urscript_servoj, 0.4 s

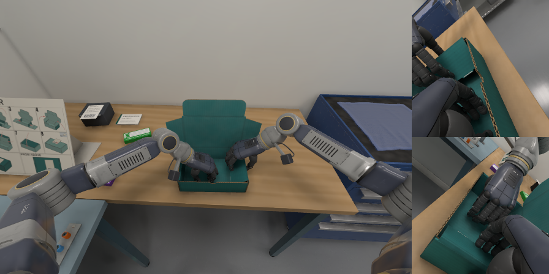R joints 47 73 -88 80 109 -67 -64, 490 -130 53, 0 7 -100, 2 100 7, 41, tips 15 19 124, 21 74 125, 4 74 125, -13 75 122, -27 77 109. L joints 31 66 -88 85 88 -60 -40, 459 4 17, 0 0 -100, -5 100 0, 23, tips 15 -28 124, 21 -66 125, 4 -66 125, -12 -66 122, -28 -69 109. Torso joints 582. Base. Camera 111 -1 586, 71 0 -70, -1 -100 0
servoj([0.8287, 1.2716, -1.5440, 1.3954, 1.9056, -1.1752, -1.1234]) # right
rq_move(147) # right
set_thumb([0.015, 0.019, 0.124]) # right
set_index([0.021, 0.074, 0.125]) # right
set_middle([0.004, 0.074, 0.125]) # right
set_ring([-0.013, 0.075, 0.122]) # right
set_little([-0.027, 0.077, 0.109]) # right
servoj([0.5453, 1.1433, -1.5316, 1.4778, 1.5412, -1.0476, -0.7046]) # left
rq_move(193) # left
set_thumb([0.015, -0.028, 0.124]) # left
set_index([0.021, -0.066, 0.125]) # left
set_middle([0.004, -0.066, 0.125]) # left
set_ring([-0.012, -0.066, 0.122]) # left
set_little([-0.028, -0.069, 0.109]) # left
set_torso([0.582])
set_base([0.000, 0.000, 0.0000])

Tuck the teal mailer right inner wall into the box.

servoj([0.7918, 1.3063, -1.5709, 1.4023, 1.8540, -1.1708, -1.0599]) # right
rq_move(198) # right
set_thumb([0.016, 0.029, 0.123]) # right
set_index([0.021, 0.069, 0.125]) # right
set_middle([0.004, 0.071, 0.125]) # right
set_ring([-0.013, 0.069, 0.122]) # right
set_little([-0.027, 0.071, 0.109]) # right
servoj([0.5415, 1.1309, -1.5535, 1.4602, 1.5208, -1.0427, -0.7157]) # left
rq_move(185) # left
set_thumb([0.014, -0.027, 0.125]) # left
set_index([0.022, -0.071, 0.127]) # left
set_ring([-0.012, -0.065, 0.121]) # left
set_torso([0.580])
